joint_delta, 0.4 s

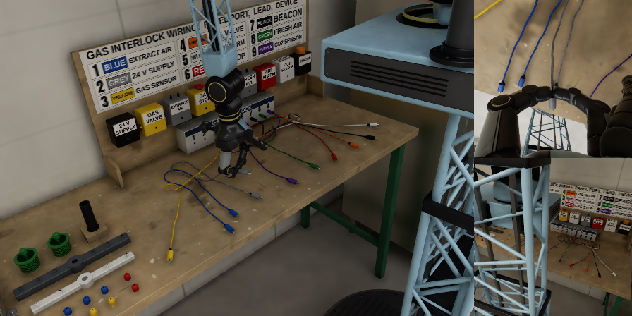R joints -27 63 -2 120 9 -3 90, 496 190 96, 1 -5 -100, 30 -95 5, 0, tips 0 -14 158, 30 123 157, 0 9 160, -30 127 155. Torso joints 830. Base. Camera -261 834 757, 65 -55 -53, -69 -72 -9

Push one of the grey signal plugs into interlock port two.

R566477510486313528300499t500502499i500500500m500496498r500500500 B500500500
